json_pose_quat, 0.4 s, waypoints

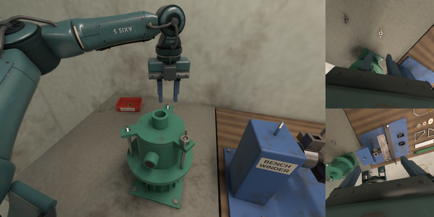R 423 -201 382, 0 0 -100, 0 -100 0, 110. L 483 157 191, 0 -1 -100, 41 -91 1, 36. Base. Head 21 34. Camera 112 32 418, 77 30 -57, 36 -93 0
{"right": {"position": [0.423, -0.201, 0.382], "rotation": [0.000, -1.000, 0.000, 0.000], "gripper": 0.110}, "left": {"position": [0.483, 0.157, 0.191], "rotation": [0.004, 0.977, 0.212, 0.000], "gripper": 0.036}, "base": [0.000, 0.000, 0.000], "head": [0.369, 0.601]}

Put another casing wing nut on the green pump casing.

{"right": {"position": [0.422, -0.201, 0.381]}, "left": {"position": [0.514, 0.174, 0.051], "rotation": [0.004, 0.917, 0.400, 0.004]}}
